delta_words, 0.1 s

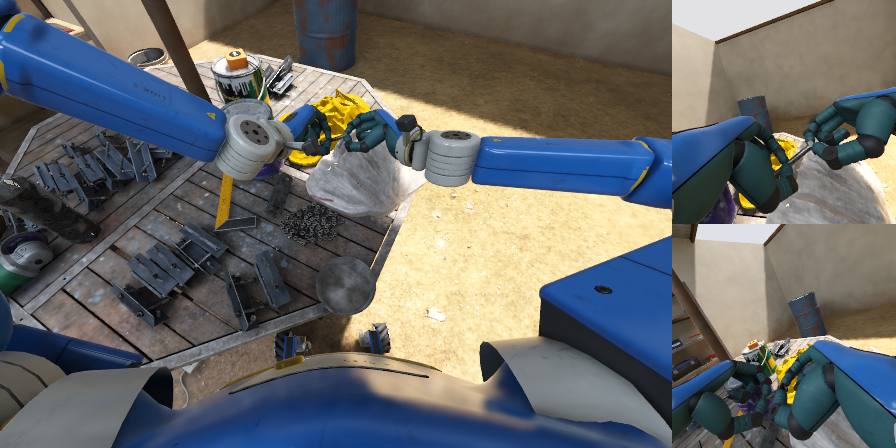R 16 334 423, -89 42 16, 16 -2 99, 2, tips 17 34 106, 18 58 108, 7 43 69. L -14 356 433, 56 78 27, 1 32 -95, 0, tips 18 -38 106, 19 -53 109, 7 -45 62. Camera 635, 0 85 53, 100 0 0

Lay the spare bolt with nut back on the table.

R down 2 near 1 tipnear 27 cw 13 tipleft 4 close 2t500501499i500498499m500500500 L right 0 tipaway 0t501491496i502509494m500500500
